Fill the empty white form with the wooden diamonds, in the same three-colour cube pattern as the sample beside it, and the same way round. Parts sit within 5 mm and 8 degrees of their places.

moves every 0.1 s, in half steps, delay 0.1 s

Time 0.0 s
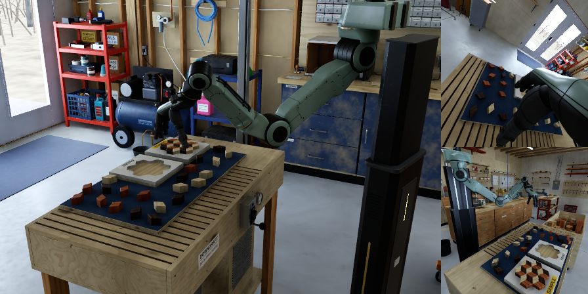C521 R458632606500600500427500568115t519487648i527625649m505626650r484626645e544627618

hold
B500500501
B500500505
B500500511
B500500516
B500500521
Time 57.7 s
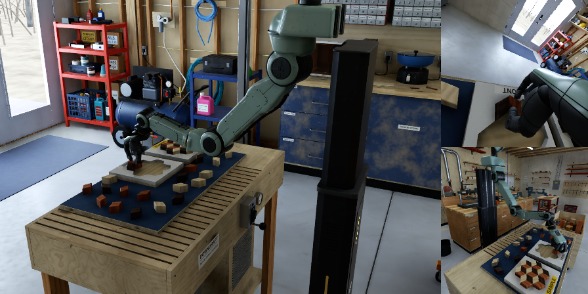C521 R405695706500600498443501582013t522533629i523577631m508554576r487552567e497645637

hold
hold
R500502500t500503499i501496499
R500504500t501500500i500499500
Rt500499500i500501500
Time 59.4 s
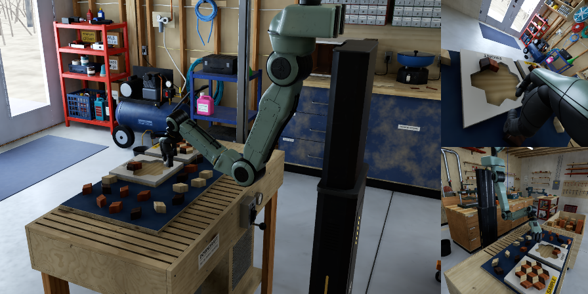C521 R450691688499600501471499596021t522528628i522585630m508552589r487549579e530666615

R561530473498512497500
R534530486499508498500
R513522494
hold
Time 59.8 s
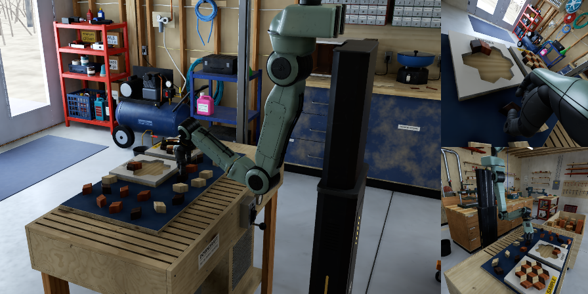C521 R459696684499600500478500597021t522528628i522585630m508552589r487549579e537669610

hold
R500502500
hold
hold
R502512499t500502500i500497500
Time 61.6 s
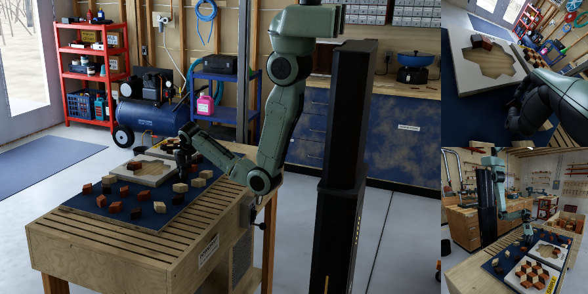C521 R459700684500600500478500597013t522533629i524577631m508552589r487549580e538669609

Rt501506498i501494498
Rt500506498i501492498m500500496r500500496
Ri501492497m500500496r500500497
Rm500500496r500500497
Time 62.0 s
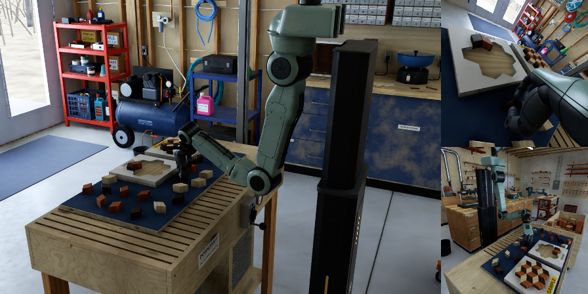C521 R459700684500600500478500597012t523533629i524577631m508552584r487549575e538669609

Rm500500496r500501497
R500496500
R500480500m500500496r500501497
R498462501502498499500
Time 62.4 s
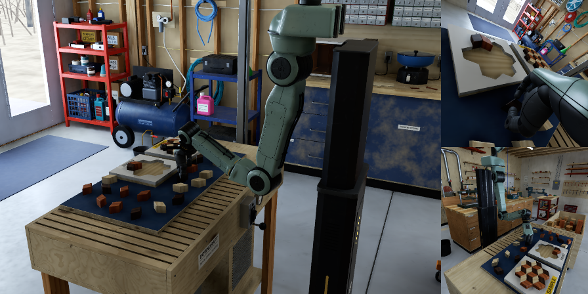C521 R459699684500600500478500597012t523533629i524577631m508552580r487550571e538669609

R492446505502492499500m500501497r500501497
R481442512499484498500
R456458528497464499500
R434482542497444499500
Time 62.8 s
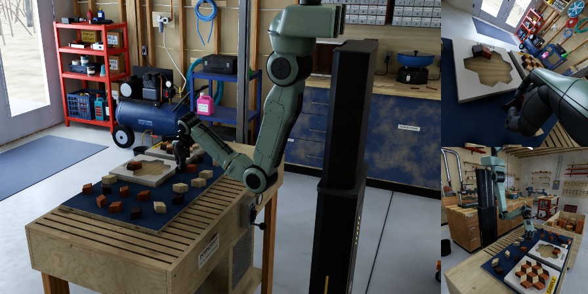C521 R456688686500600500468500595013t523533629i524577631m508553576r487551568e532667615

R422496550498434501500
R416498551499430503500
R416498551499430503500
R420500549498432501500
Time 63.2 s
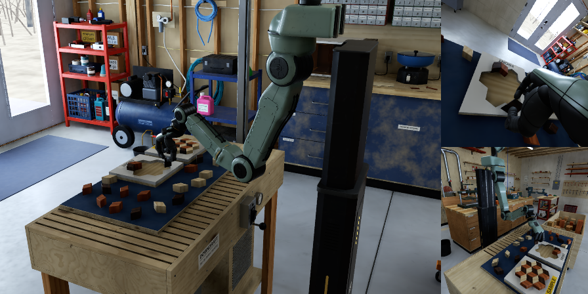C521 R440687695501600499430501572013t523533629i524577631m508553576r487551568e524663625

R428500544498440501500
R439500539498448504500
R446500534498454504500
R453500530499460503500
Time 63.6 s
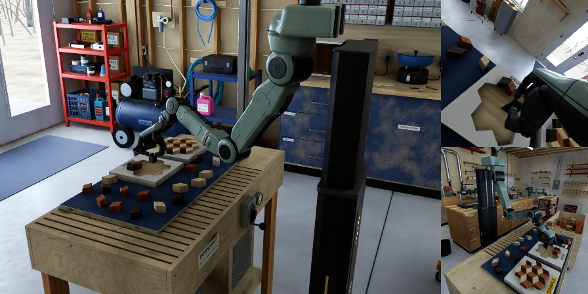C521 R423687706502600498404503528013t523533629i524577631m508553576r487551568e509648645

R457500525499464503500
R460502523499468503500
R465504520499472503500
R475504516501478502500
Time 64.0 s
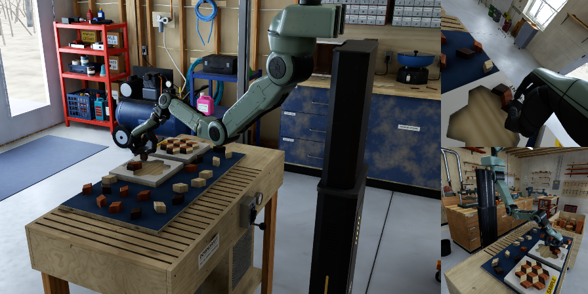C521 R413687711502600498400502501013t523533629i524577631m508553576r487551568e500635656

R485502510501486502500
R493502504
R498502501500498500500
hold
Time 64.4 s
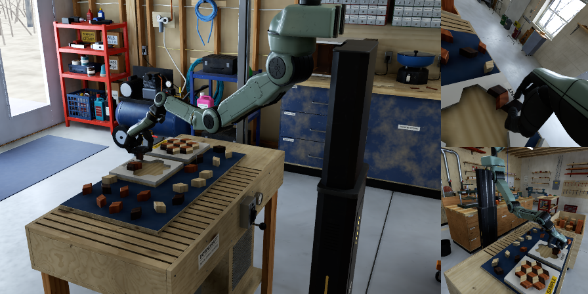C521 R410688713502600498400501492013t523533629i524577631m508553576r487551568e498630659

hold
hold
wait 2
R499504498503500501500
R499512498506500501500
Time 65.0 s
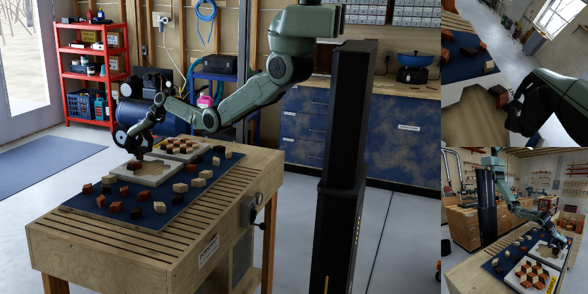C521 R410688713502600499400502491013t523533629i524577631m508553576r487551568e498630659

R499516498504500500500
R497516499
R497514499
R497512499
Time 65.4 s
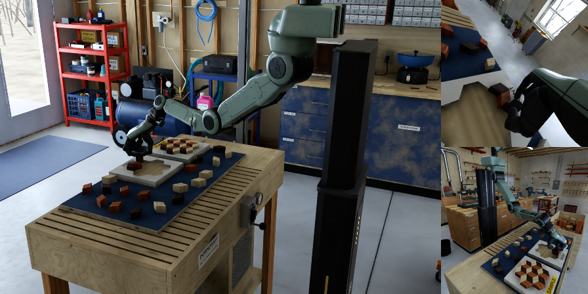C521 R410691713502600501400502491013t523533629i524577631m508553576r487551568e498631658

R497512499
R497510499
R499510498
R500508500
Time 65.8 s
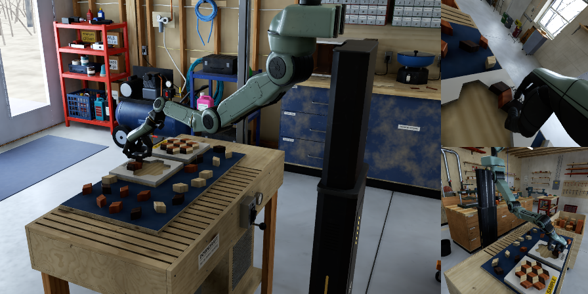C521 R409694713502600501400502491013t523533629i524577631m508553576r487551568e497630658

R498506501
R497504499
hold
hold
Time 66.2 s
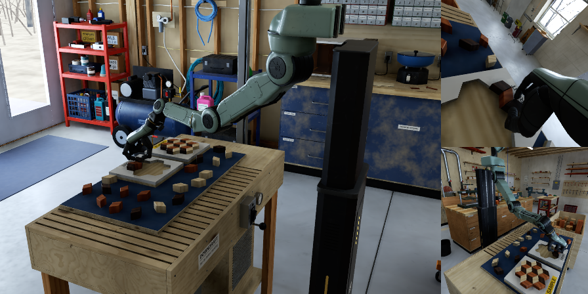C521 R409695713502600501400502491013t523533629i524577631m508553576r487551568e497630658

hold
R500502500t500503498i501496498
Rt500500499i500499500
Rt500499500i500501500
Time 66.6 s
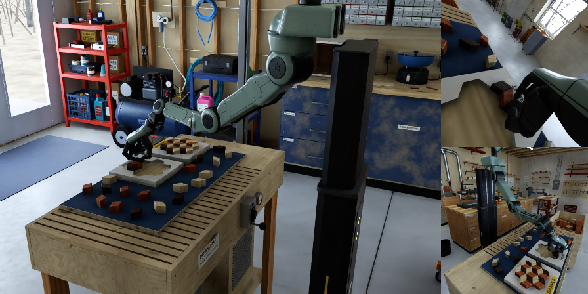C521 R409696713502600501400502491013t523533629i524577631m508553576r487551568e497630658

R500496500
R499484498500502500500t500498501i500502500
R495474492500506500500t500496500i499505500m500499505r500499505
R479474471500520500500t500495500i499507500m500500507r500498507
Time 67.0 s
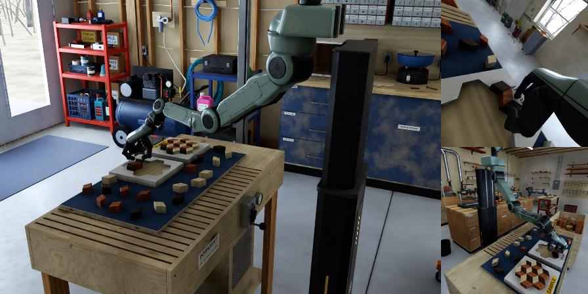C521 R409693713502600501400502493015t522532629i524579631m508553576r487551568e497631657

R465482449500534500500t500497499i499505499m500500507r500498508
R456490438501542502500m500500507r500499506
R451496434501546502500m500500506r500500504
R450500432500548500500r500500503
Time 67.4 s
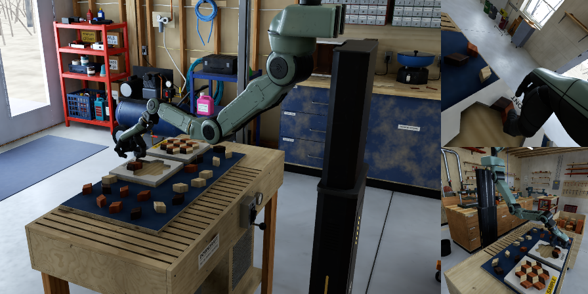C521 R401690702501600501402501520022t522528629i522585630m508552586r487548577e497641644

R452502433500548500500m500500502
R452508433501546502500m500500501
R452512433501546502500
R456518438501542502500
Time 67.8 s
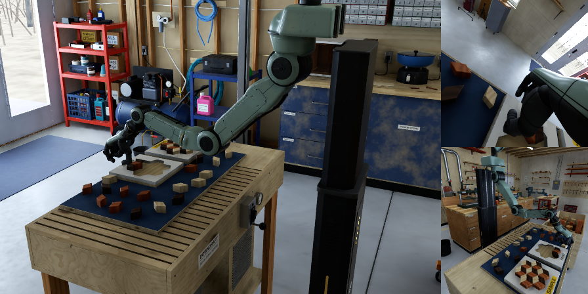C521 R391690688501600500413501550022t522528629i522585630m508553589r487548580e493643634

R465526453501532502500
R479528471500522500500
R491518489
R496508498
